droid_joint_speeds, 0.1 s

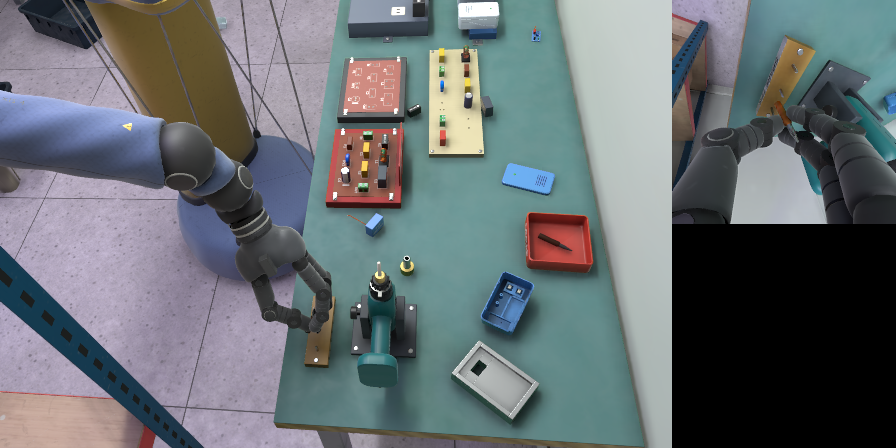R joints 92 70 -117 113 -43 -35 74, 760 -513 854, 54 -13 -83, 60 75 28, 0, tips 0 -11 175, 15 12 178, -15 3 176. Torso joints 739. Base. Camera 1122 -799 1712, -41 43 -80, 81 57 -10

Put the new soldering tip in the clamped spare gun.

[0.16, 0.17, 0.17, 0.08, -0.16, 0.33, -0.18, 1.00, 0.000, 0.000, 0.000, 0.000, 0.000, 0.000, 0.000, 0.000, 0.000, 0.000, 0.000, 0.000, 0.00]
